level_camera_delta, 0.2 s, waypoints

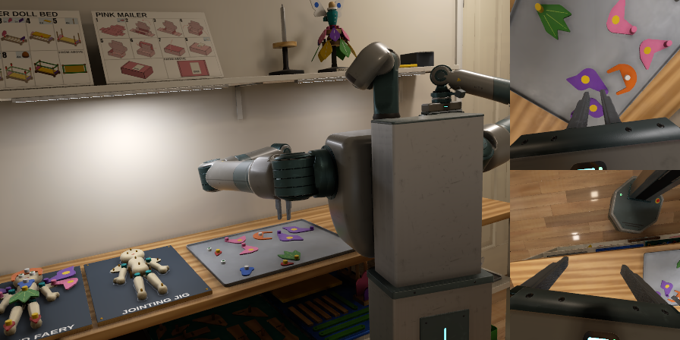R 649 245 1493, 0 100 0, -98 0 -19, 128. L 80 490 1626, 0 100 -1, -94 0 35, 26. Base. Camera 1356, -1 18 98, 100 8 0

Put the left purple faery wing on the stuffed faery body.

R499500500 L609510547501488500500 B500500500
